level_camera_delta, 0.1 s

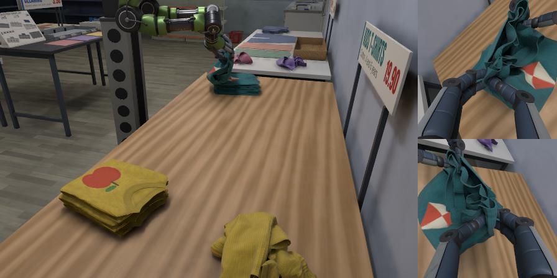R 98 321 1518, 61 63 48, 79 -42 -44, 3, tips 0 -9 144, 12 11 147, -12 11 147. L 100 321 1660, 60 63 -49, -80 42 -43, 0, tips 0 8 144, 12 -8 146, -12 -8 146. Base. Camera 504, 0 45 89, 100 0 0

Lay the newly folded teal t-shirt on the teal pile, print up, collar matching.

R526517499508507515497t500531480i500472485m500473486 L525517500492493515500t500469480i500526486m500525486 B500500500
